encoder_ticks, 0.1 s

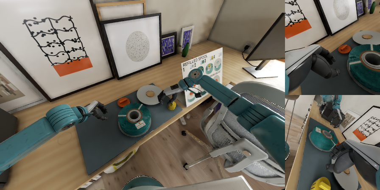R joints 55 40 -49 72 102 -73 -67, 515 -199 88, -6 18 -98, 13 98 18, 28, tips 15 25 124, 21 68 125, 5 68 125. L joints 37 48 -50 125 28 -69 81, 461 146 111, 3 -42 -91, -98 -17 5, 28, tips 15 -25 124, 21 -68 125, 4 -68 125. Torso joints 309. Base. Camera 146 -10 583, 67 -9 -74, -13 -99 0
2672,2500,1491,2872,3209,1220,1284,28,15,25,124,21,68,125,5,68,125,2469,2592,1484,3472,2368,1258,2965,28,15,-25,124,21,-68,125,4,-68,125,309,0,0,2048

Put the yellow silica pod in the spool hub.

2670,2510,1501,2858,3215,1212,1256,28,15,25,125,21,68,125,5,68,125,2469,2592,1484,3472,2368,1258,2965,29,15,-25,124,20,-68,125,4,-68,125,309,0,0,2048
